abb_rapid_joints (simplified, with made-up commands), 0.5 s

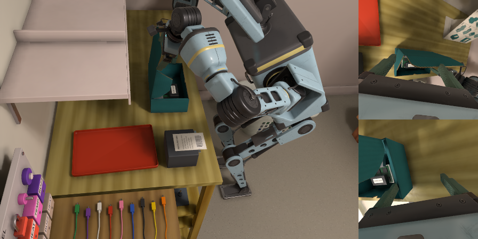R joints 140 55 -96 129 -85 72 -107, 449 -170 76, 19 26 -95, 3 -97 -26, 110. L joints 149 35 -78 97 -74 84 -117, 532 88 282, 29 -38 -88, -13 -92 36, 110. Torso joints 280. Base. Camera 647 980 936, -16 -65 -74, -99 14 9
T_ROB_R: MoveAbsJ [139.8,55.4,-95.7,128.6,-85.4,72.2,-106.7], v10, fine, tool0;
T_ROB_R: g_MoveTo 110.0;
T_ROB_L: MoveAbsJ [148.5,35.0,-77.8,97.1,-73.8,84.4,-116.6], v10, fine, tool0;
T_ROB_L: g_MoveTo 110.0;
Set_torso [279.8];
Set_base [0.0,0.0,0.0];

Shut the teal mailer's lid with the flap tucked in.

T_ROB_R: MoveAbsJ [139.8,54.5,-96.4,128.5,-86.1,73.1,-106.2], v10, fine, tool0;
T_ROB_R: g_MoveTo 109.8;
T_ROB_L: MoveAbsJ [146.7,36.4,-78.3,101.5,-74.7,83.7,-117.2], v60, fine, tool0;
Set_base [0.1,0.0,0.0];
